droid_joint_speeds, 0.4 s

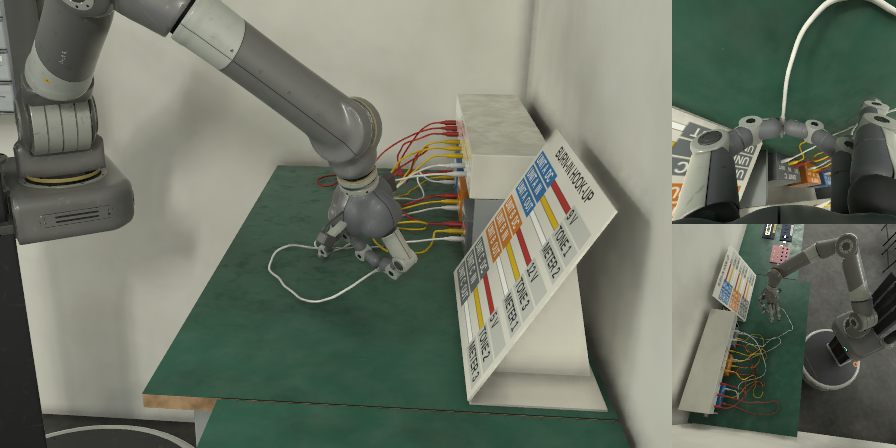R joints 90 45 49 103 -25 47 -160, 486 -378 47, 35 21 -91, -29 95 11, 2, tips 0 -15 158, 30 107 171, 0 10 161, -30 100 174. Torso joints 676. Base. Camera -120 -1391 560, 43 83 -35, 89 -46 0

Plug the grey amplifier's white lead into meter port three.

[-0.01, -0.26, 0.08, 0.02, 0.37, 0.24, 0.51, 1.00, 0.000, 0.008, -0.007, 0.000, 0.000, 0.000, 0.000, -0.013, -0.012, 0.000, -0.002, 0.001, -0.002, 0.000, 0.000, 0.000]
